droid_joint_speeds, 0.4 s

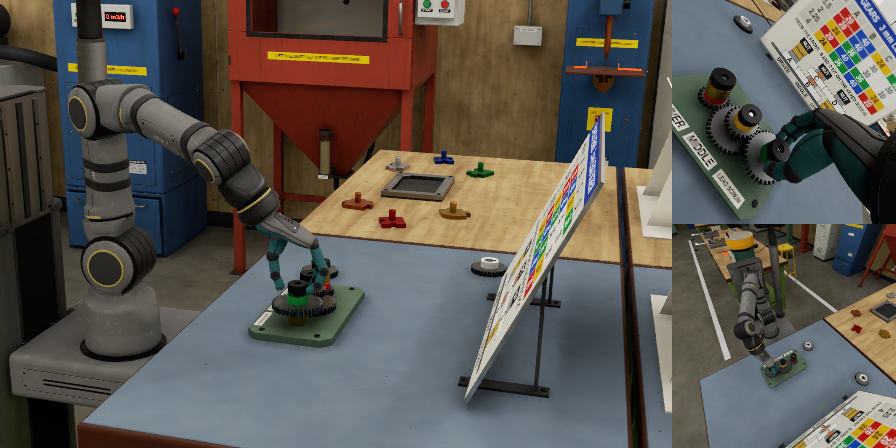R joints -3 -8 -33 108 24 54 -52, 421 -138 73, -2 0 -100, 98 19 -2, 32, tips 13 18 104, 20 62 105, 5 62 105. Torso joints 358. Base. Camera 818 -1370 558, -25 92 -29, 96 27 1

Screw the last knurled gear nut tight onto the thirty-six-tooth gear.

[0.38, 1.05, -0.05, -1.07, 0.52, 1.69, -1.97, 0.65, -0.002, 0.011, 0.000, 0.000, -0.009, 0.000, 0.002, 0.000, 0.001, 0.001, 0.000, 0.000, 0.000]
